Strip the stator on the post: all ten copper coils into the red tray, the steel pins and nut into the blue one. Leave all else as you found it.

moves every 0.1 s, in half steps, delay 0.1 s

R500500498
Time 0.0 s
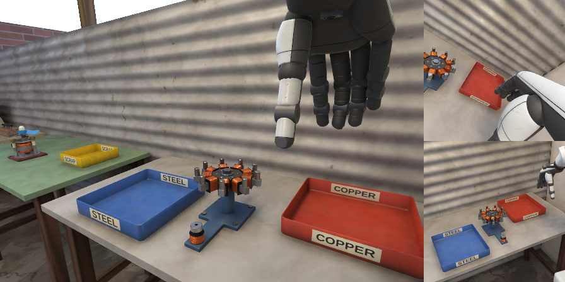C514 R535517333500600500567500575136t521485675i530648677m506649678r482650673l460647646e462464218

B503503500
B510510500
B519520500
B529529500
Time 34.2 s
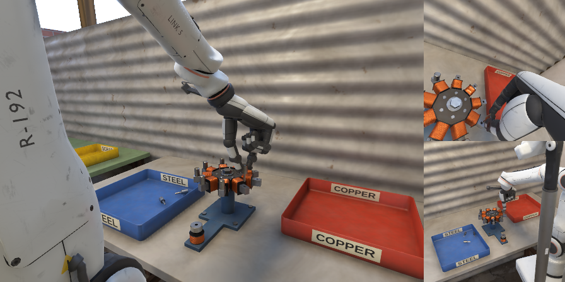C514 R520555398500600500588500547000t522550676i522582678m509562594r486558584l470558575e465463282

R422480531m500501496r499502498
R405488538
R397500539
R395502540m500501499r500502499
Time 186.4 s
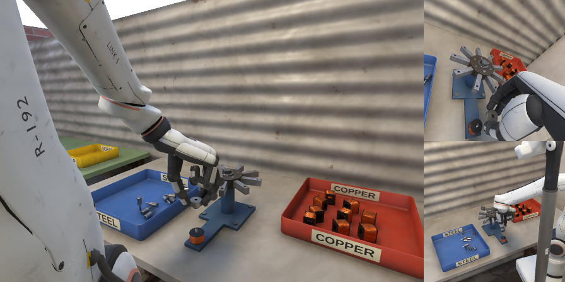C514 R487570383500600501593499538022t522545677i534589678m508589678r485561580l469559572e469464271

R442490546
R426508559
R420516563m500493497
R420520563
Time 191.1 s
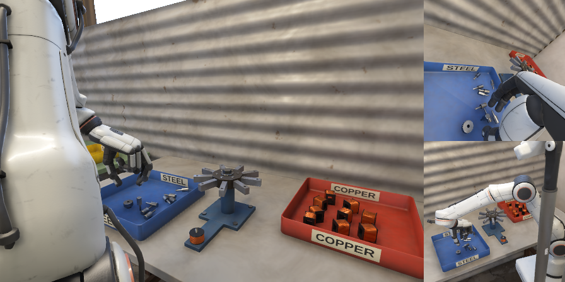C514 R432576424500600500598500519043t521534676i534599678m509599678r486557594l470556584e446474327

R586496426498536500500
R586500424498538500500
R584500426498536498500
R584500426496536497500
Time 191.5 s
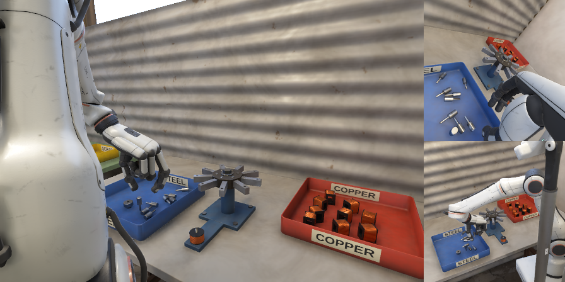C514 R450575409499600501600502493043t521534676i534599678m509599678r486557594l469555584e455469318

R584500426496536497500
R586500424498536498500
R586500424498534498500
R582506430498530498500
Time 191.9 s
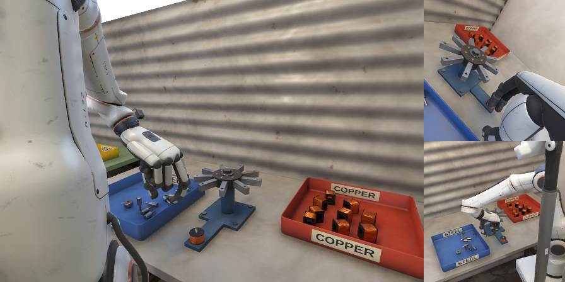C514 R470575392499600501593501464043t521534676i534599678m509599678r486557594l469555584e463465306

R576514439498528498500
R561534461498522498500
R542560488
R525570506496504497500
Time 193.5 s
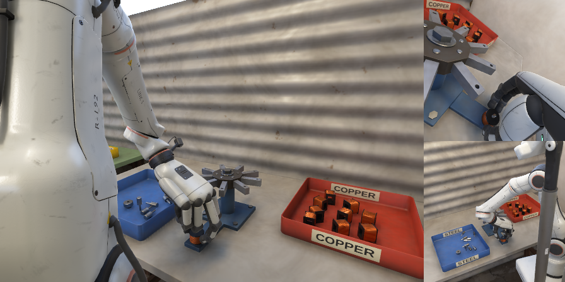C514 R487595384500600500585500448036t521537676i534594678m509595678r486557594l469555585e464467316

Rt500498500i500495500m500501500
Rt500499500i500499500m500499500
Rt500504499i499499499m500497499r500500499l501500499
Rt501509499i499497499m500495499r500500496l501501496
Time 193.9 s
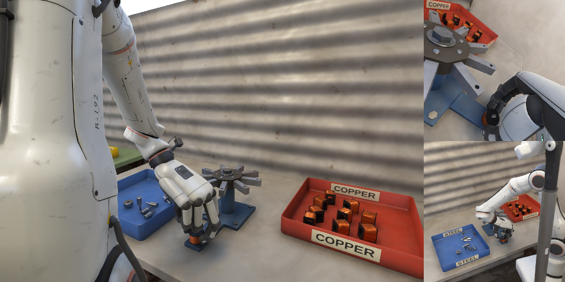C514 R487595384500600500585500448035t521536676i534592678m509594678r486557594l469555585e464467316

R500490498t500505499i500498499m500497499
R502476498t500505499i500497499m500497499r500500496l501501496
R502464498t500506499m500496498r500500496l501501497
R500460498r500500496l501501497
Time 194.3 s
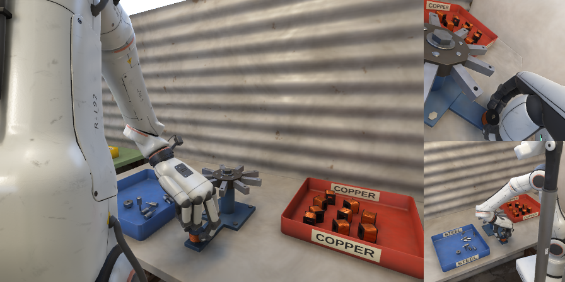C514 R487592384500600500585500448033t521538676i534591678m509593678r486557589l470557580e465466313

R500446498t500507499i499496500m500496499r500501496l500501497
R500426498t500508498i499496499m500495499r500501496l500501497
R503412496500498500500t501509498i499495499r500501496l500501497
R503412496t501511498m500494498r499501496l500501497
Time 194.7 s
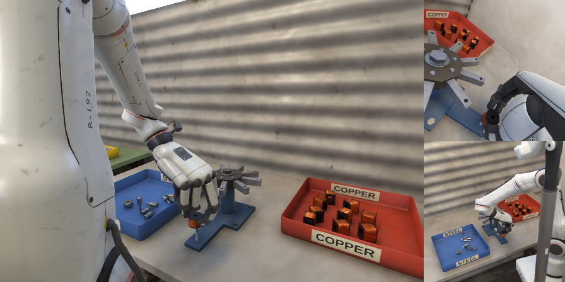C514 R487581384500600500585500448032t521538676i534591678m509593678r486557584l470558576e465465307

R516428500500496500500r499501497
R542446506500494500500r499502498l500501498
R571470511498494500500
R593486514498494500500
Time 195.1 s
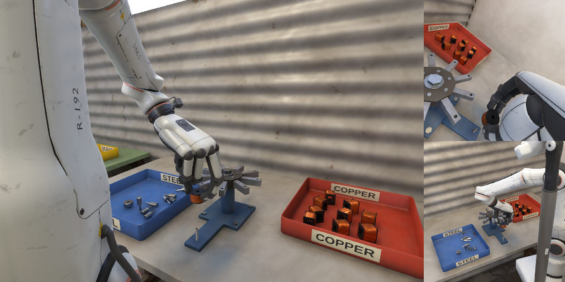C514 R491565384500600501587501451032t521538677i534591678m509592678r486559580l469559573e466463299

R605498516500492500500r500502499
R611498517502492498500
R609500515501492496500
R607500514501490496500
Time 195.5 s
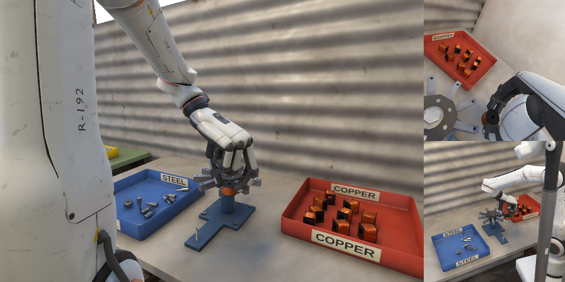C514 R515564389498600500590501456032t521539677i534591678m509593678r486561579l469560572e470464303

R607502516503490496500
R609504517503490496500
R609508517501490496500
R607512516501488496500
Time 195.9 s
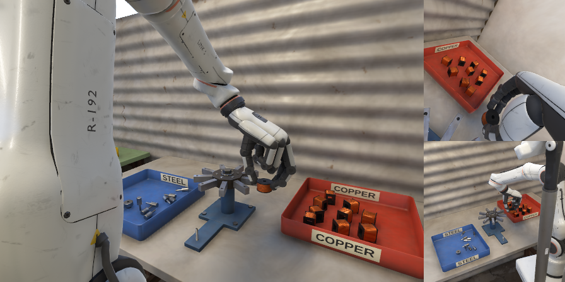C514 R536565392499600500592501462032t521539677i534591678m509593678r486561579l469560572e473465307

R607514516503488496500
R607516516503490496500
R605516516503490496500
R605516516503490496500
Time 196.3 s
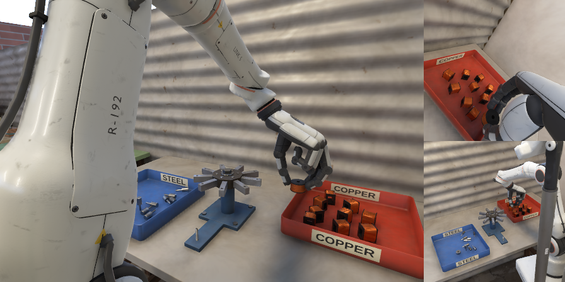C514 R559568397499600500595501470032t521539677i534591678m509592678r486561579l469560572e481468315

R607516516503490496500
R605518516503490496500
R605516516503492496500
R606516518503492496500
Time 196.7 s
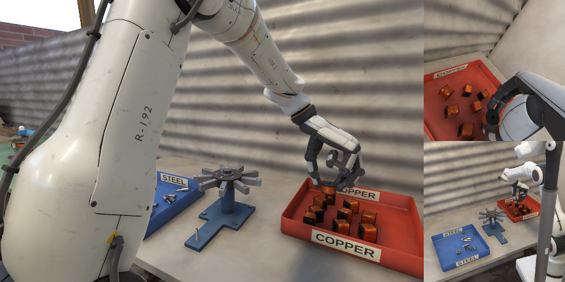C514 R581572401499600500597501477032t521539677i534591678m509593678r486561579l469560572e492473323

R604516518503492496500
R605520516503494496500
R603530516503494496500
R593544516
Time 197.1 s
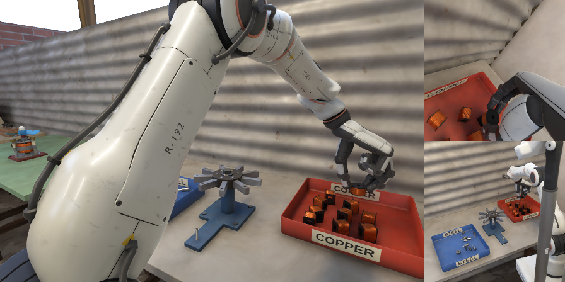C514 R605576405499600500598501482032t521539677i534591678m509593678r486561579l469560572e505483331

R571564513502496498500
R541582508
R518578503
R504558501
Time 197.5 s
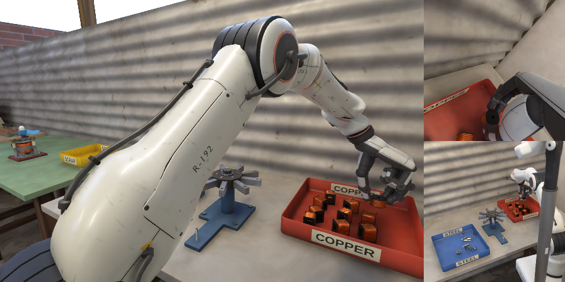C514 R620589407498600500599501485032t521539677i534591678m509593678r486561579l469560572e516496337

R498534502
hold
R498500500500500498500t500509498i500496499m499495498
Rt500508498i500497499
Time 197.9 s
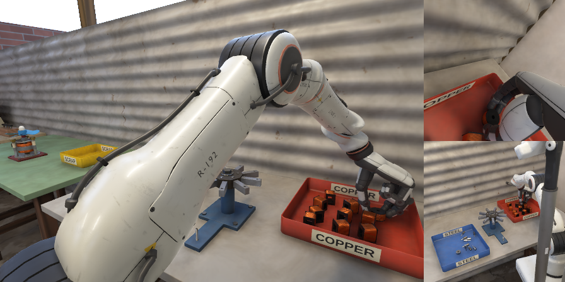C514 R621598408500600501599500485032t521539677i534591678m509592678r486561579l469560572e518498338

Rt500507498i500498499m500496498
Rt500504499i500499499m500498499
Rt500500501i499500500m501500500
Rt500499500i500501500m500501500
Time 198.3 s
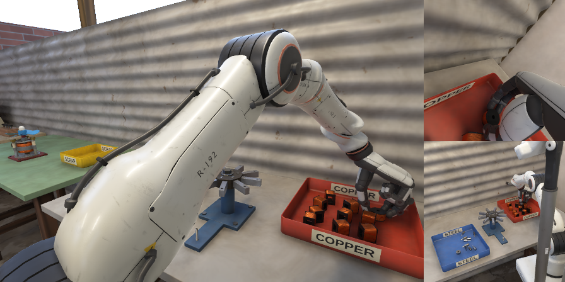C514 R621598408500600500599500485032t521538676i534591678m509593678r486561579l469560572e518498338

Rt500499500i500502500m500501500
Rt500498499i500502500m500502500
Rt500497500i500503500m500503500
Rt500496500i500506500m500504500r500498505l501498505
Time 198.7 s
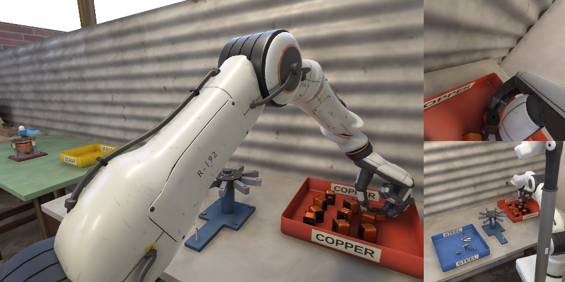C514 R621598408500600500599500485038t521535676i534594678m509596678r486561579l469560572e518498338

Rt500499500l500498504
Rm500502500r500496506l501497508
Rr500498507l500499505
R500488498r500499506l500500504
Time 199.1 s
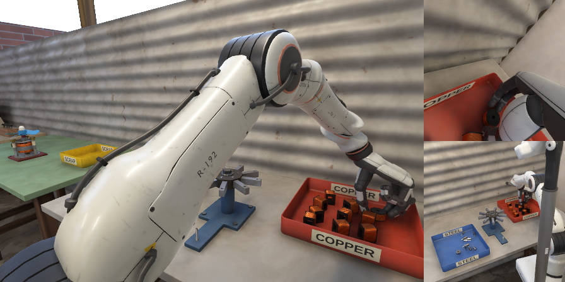C514 R621598408500600500599500485043t521534676i534599678m509599678r486557586l469556579e518498338

R500468498r500501505l500500502
R498440498r500500503l501500502
R496416497r500500503l501500502
R487404490l501500502
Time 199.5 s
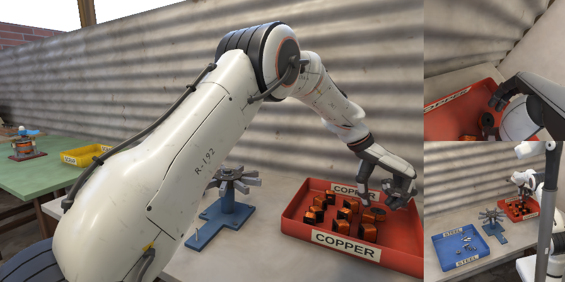C514 R621589408500600501599500485043t521534676i534599678m509599678r486557593l469557582e517496337

R469406477l500499501
R449418462l500499501
R437430450
R432438445
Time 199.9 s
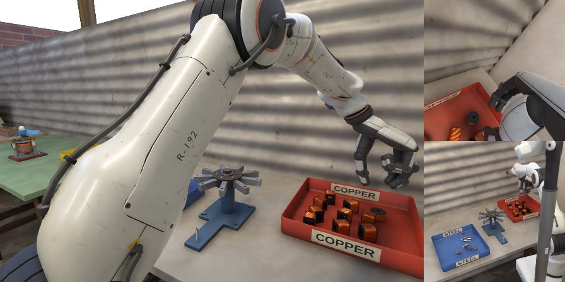C514 R613570402501600501599499485043t521534676i534599678m509599678r486557594l469556584e509486330

R428440444
R437450452
R453462462
R473478478
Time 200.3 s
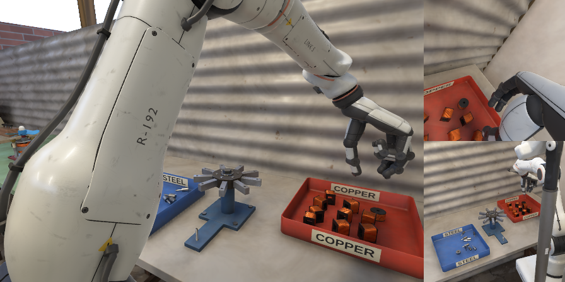C514 R599558391501600501599499485043t521534676i534599678m509599678r486557594l469556584e496473318

R487490490
hold
hold
R500500498
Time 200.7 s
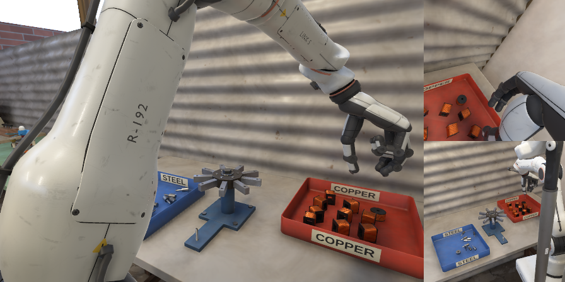C514 R597556390500600501599500485043t521534676i534599678m509599678r486557594l469556584e493471315

hold
hold
R497498495
hold
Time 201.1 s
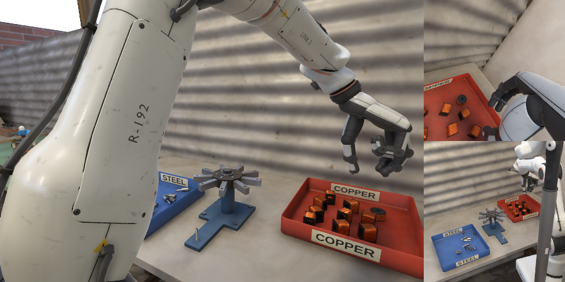C514 R597557389500600500599500485043t521534676i534599678m509599678r486557594l469556584e493471315

hold
hold
hold
hold
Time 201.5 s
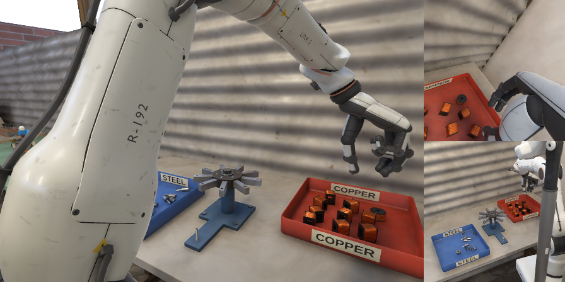C514 R597557389500600500599500485043t521534676i534599678m509599678r486557594l469556584e493471315

hold
hold
hold
hold
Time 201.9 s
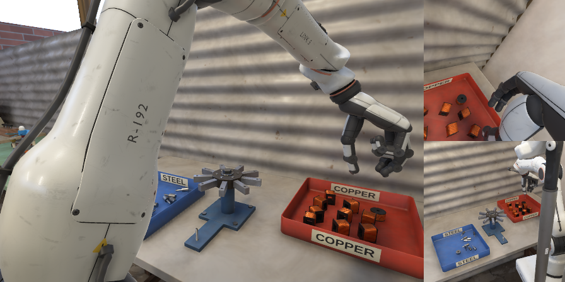C514 R597557389500600500599500485043t521534676i534599678m509599678r486557594l469556584e493471315

done
